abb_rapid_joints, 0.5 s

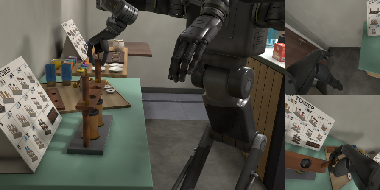R joints 95 62 -102 130 59 -107 129, 375 -322 254, 0 0 -100, 44 -90 0, 17, tips 13 30 124, 24 62 125, 7 63 125, -10 43 56, -22 42 51. L joints 114 49 -110 109 71 -66 66, 512 200 344, 0 0 -100, -100 0 0, 96, tips 15 12 123, 21 -106 124, 4 -106 125, -13 -107 122, -28 -104 102. Torso joints 376. Base. Camera 1139 633 528, -70 -65 -31, -69 72 4
T_ROB_R: MoveAbsJ [95.3,62.1,-102.0,129.6,58.9,-107.4,129.1], vmax, fine, tool0;
T_ROB_R: g_MoveTo 17.2;
T_ROB_R: Set_thumb [13.5,30.0,123.8];
T_ROB_R: Set_index [23.9,62.0,125.0];
T_ROB_R: Set_middle [6.7,62.6,125.2];
T_ROB_R: Set_ring [-9.8,42.5,55.9];
T_ROB_R: Set_little [-21.7,41.7,50.9];
T_ROB_L: MoveAbsJ [114.3,48.6,-109.6,108.8,71.1,-65.7,65.9], vmax, fine, tool0;
T_ROB_L: g_MoveTo 96.0;
T_ROB_L: Set_thumb [15.1,12.0,123.1];
T_ROB_L: Set_index [21.1,-105.7,124.2];
T_ROB_L: Set_middle [4.0,-106.2,125.3];
T_ROB_L: Set_ring [-12.5,-106.9,121.5];
T_ROB_L: Set_little [-28.1,-104.4,102.2];
Set_torso [375.8];
Set_base [0.0,0.0,0.0];

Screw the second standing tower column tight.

T_ROB_R: MoveAbsJ [96.7,80.4,-104.0,136.3,48.7,-75.2,80.3], vmax, fine, tool0;
T_ROB_R: g_MoveTo 25.9;
T_ROB_R: Set_thumb [13.6,25.7,123.8];
T_ROB_R: Set_index [23.7,66.6,125.0];
T_ROB_R: Set_middle [6.6,67.1,125.2];
T_ROB_R: Set_ring [-9.8,40.5,57.9];
T_ROB_R: Set_little [-21.7,40.7,51.9];
T_ROB_L: MoveAbsJ [114.2,48.6,-109.7,108.8,70.9,-65.6,65.9], vmax, fine, tool0;
Set_torso [377.0];
